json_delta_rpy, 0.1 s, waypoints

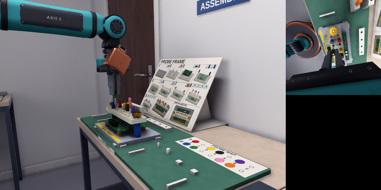R 506 7 154, 0 0 -100, 100 -7 0, 11. Camera 178 -729 265, 51 84 -16, 85 -52 -3

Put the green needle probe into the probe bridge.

{"arm": {"position": {"x": -0.4, "y": -0.3, "z": -23.6}, "rotation": {"roll": 0.2, "pitch": 0.1, "yaw": 0.3}, "grip": 0.00}}
